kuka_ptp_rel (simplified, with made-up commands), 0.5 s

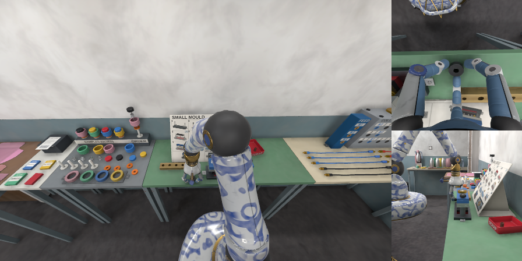R joints -19 24 -2 124 1 33 -37, 414 114 18, -1 0 -100, 60 80 -1, 35, tips 0 -26 147, 22 12 147, -22 13 147. Torso joints 468. Base. Camera 25 141 702, 76 -9 -65, -11 -99 0

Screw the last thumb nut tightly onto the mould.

PTP_REL {A1 0.06, A2 0.37, A3 0.03, A4 -0.06, A5 0.01, A6 -0.29, A7 -0.05}
GRIP(11.7)
SET_thumb({thumb_x 0.0, thumb_y 11.1, thumb_z -3.4})
SET_index({index_x -12.5, index_y -6.7, index_z -5.3})
SET_middle({middle_x 11.5, middle_y -7.5, middle_z -4.3})
